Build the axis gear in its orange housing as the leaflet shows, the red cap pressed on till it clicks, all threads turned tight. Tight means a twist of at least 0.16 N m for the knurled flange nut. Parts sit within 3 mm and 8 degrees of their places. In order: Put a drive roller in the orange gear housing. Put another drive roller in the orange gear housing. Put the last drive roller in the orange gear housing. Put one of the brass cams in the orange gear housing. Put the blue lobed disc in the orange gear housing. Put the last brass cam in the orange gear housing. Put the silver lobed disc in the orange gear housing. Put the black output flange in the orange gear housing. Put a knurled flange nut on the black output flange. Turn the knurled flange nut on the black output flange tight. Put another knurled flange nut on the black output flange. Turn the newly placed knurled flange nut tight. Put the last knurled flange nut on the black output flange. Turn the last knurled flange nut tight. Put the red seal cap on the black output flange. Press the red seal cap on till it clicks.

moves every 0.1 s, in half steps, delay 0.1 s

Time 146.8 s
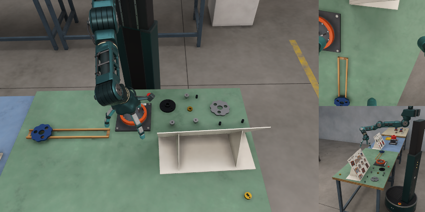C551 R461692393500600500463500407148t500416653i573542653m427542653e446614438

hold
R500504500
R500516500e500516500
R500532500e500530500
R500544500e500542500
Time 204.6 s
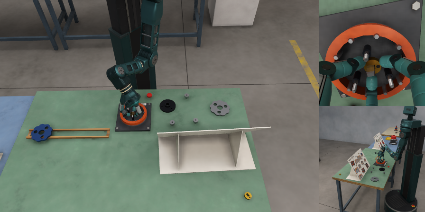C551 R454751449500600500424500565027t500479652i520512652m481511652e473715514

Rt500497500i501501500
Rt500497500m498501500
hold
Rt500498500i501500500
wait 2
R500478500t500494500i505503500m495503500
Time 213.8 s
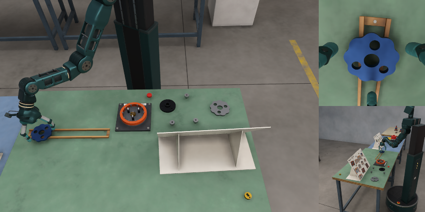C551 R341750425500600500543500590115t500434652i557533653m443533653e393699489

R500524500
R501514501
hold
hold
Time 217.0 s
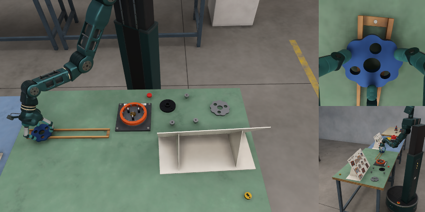C551 R341752426500600500543500590076t500456652i541524652m459524652e394700489

R538426501500484500500
R593444505500464500500
R643470509500442500500
R671486515501432499500
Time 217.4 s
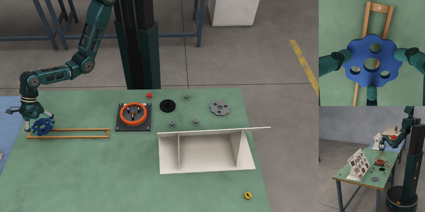C551 R351739426499600500530500595076t500456652i541524652m459524652e397702491

R674486521501430499500
R675488528501428499500
R673490533500428497500
R670490539500430497500
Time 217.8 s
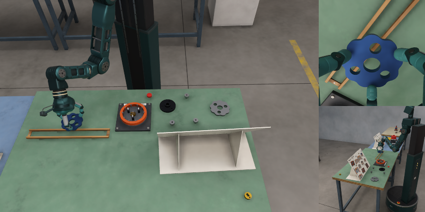C551 R388737430499600500479500598076t500456652i541524653m459524652e413711498

R670488545501430499500
R668488549501430499500
R661488550501430499500
R643490552501436499500
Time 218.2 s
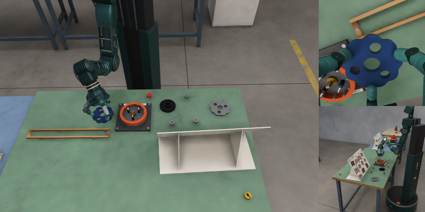C551 R424735440499600499433500574076t500456652i541524653m459524652e425715506

R620490546501444496500
R589492535501458496500
R558494524500472497500
R527496513501486499500
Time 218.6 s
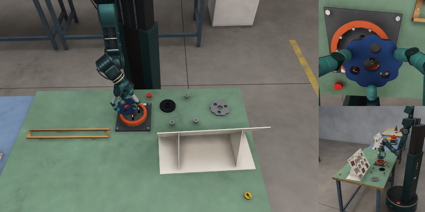C551 R450733449499600499409499541076t500456652i541524653m459524652e431716509

R508498503
hold
hold
R500508494
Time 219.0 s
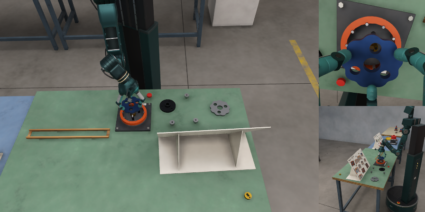C551 R453733451500600500406500535076t500456652i541524653m459524652e431716509

R501518490
R500522494
R500520497
hold
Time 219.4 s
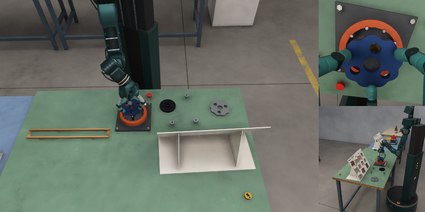C551 R453737450500600500406500535076t500456652i541524653m459524652e431716510

R499500501
hold
hold
R500510500
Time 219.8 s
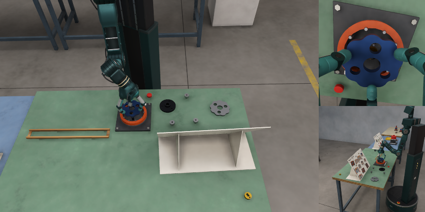C551 R453738449500600500406500535076t500456652i541524653m459524652e431716511

R501520501
R501524501500498500500
R500520500
R500512500
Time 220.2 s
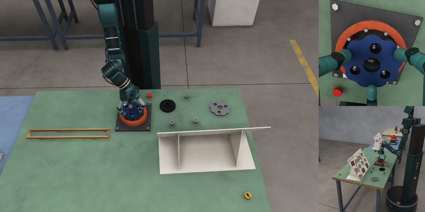C551 R453742450500600500406500535076t500456652i541524653m459524652e431716513

hold
hold
hold
R499498501
R499502501500502500500
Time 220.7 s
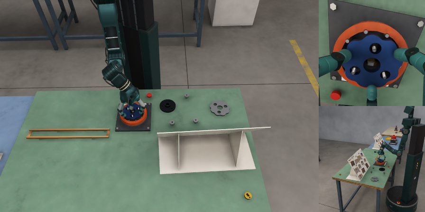C551 R453744449500600500406500535076t500456652i541524653m459524652e431717514

R500504500
R500504500
R500504500
R500504500
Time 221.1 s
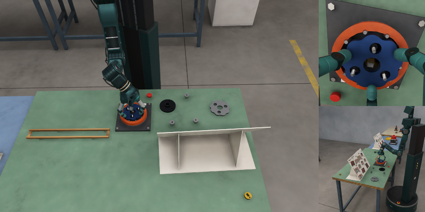C551 R453746449500600500407500535076t500456652i541524653m459524652e431717515

hold
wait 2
R499500501t500521494i469482489m531482489
Rt500509498i483490496m517490496
Rt500495501i501500500m499500500
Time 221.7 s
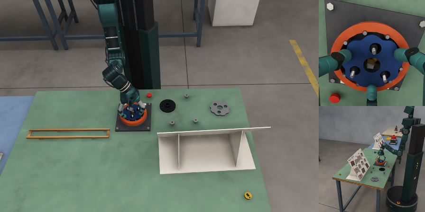C551 R453747449500600500407500535076t500456652i541524652m459524652e431717515

R500498500t500489501i507504500m493504500
Rt500488501i508505500m492505500
Rt500492500i507504500m493504500
Rt500498500m495503500
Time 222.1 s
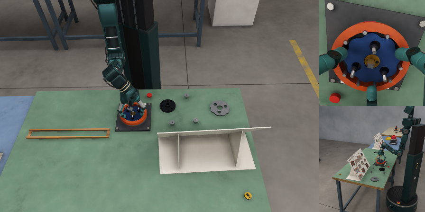C551 R453746449500600500407500535087t500447653i545526653m456526652e431717515

hold
Rm499500500
Rm501500500
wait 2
R500474500t500505500i495497500m505497500
R501444499t500511500i490494500m509495500
